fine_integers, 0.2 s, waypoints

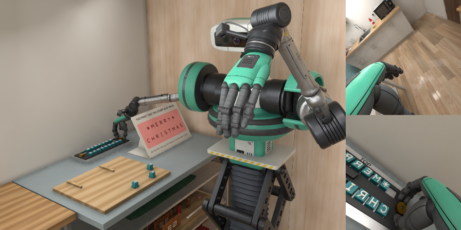R -108 -798 40, 0 0 -100, 4 -100 0, 31, tips 15 24 124, 24 69 125, 6 70 125, -9 40 66, -21 39 60. L 562 248 495, 0 0 -100, -100 0 0, 96, tips 15 12 123, 21 -106 124, 4 -106 125, -13 -107 122, -28 -104 102. Base. Camera 1192 578 728, -75 -59 -29, -61 79 -3
-10777,-79775,3970,-31383,-698,21,3059,1500,2390,12439,2400,6946,12544,596,6953,12525,-949,4047,6594,-2136,3882,5967,56157,24791,49451,22201,-22182,12,9600,1507,1202,12308,2107,-10566,12423,399,-10620,12530,-1252,-10691,12154,-2812,-10440,10220,0,0,0

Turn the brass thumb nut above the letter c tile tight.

-10693,-79738,4009,-30821,-5707,87,3046,1489,2398,12441,2403,6940,12546,598,6946,12528,-950,4048,6597,-2118,3901,5945,56160,24788,49443,22200,-22181,9,9600,1507,1202,12308,2107,-10566,12423,399,-10620,12530,-1252,-10690,12154,-2812,-10440,10220,-5,1,-1
